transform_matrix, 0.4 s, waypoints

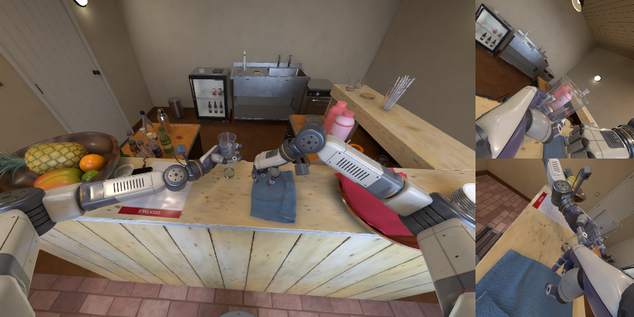R 495 -72 1149, 0 0 -100, 23 97 0, 14, tips 15 27 124, 15 68 125, 6 43 74, -10 40 66, -21 39 59. L 563 16 1210, 5 -100 -7, -100 -6 0, 27, tips 16 -33 122, 21 -95 127, 4 -54 124, -12 -73 122, -28 -77 109. Base. Head 2 42. Camera 133 3 1584, 74 3 -67, 4 -100 0
right matrix: -0.974 0.228 -0.001 0.495 0.228 0.974 -0.002 -0.072 0.001 -0.002 -1.000 1.149; gripper: 0.014; thumb: 0.015 0.027 0.124; index: 0.015 0.068 0.125; middle: 0.006 0.043 0.074; ring: -0.010 0.040 0.066; little: -0.021 0.039 0.059
left matrix: 0.004 -0.998 0.055 0.563 -0.068 -0.055 -0.996 0.016 0.998 0.000 -0.068 1.210; gripper: 0.027; thumb: 0.016 -0.033 0.122; index: 0.021 -0.095 0.127; middle: 0.004 -0.054 0.124; ring: -0.012 -0.073 0.122; little: -0.028 -0.077 0.109
base: 0.000 0.000 0.000
head: 0.036 0.737

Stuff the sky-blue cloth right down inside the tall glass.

right matrix: -0.989 0.150 -0.001 0.492 0.150 0.989 -0.002 -0.065 0.000 -0.002 -1.000 1.121; gripper: 0.016; thumb: 0.015 0.025 0.124; index: 0.015 0.069 0.125; middle: 0.006 0.044 0.074; ring: -0.010 0.040 0.065
left matrix: 0.005 -0.999 0.054 0.563 -0.068 -0.055 -0.996 0.016 0.998 0.001 -0.068 1.210; gripper: 0.012; thumb: 0.016 -0.046 0.118; index: 0.021 -0.092 0.128; middle: 0.004 -0.051 0.123; little: -0.028 -0.076 0.109
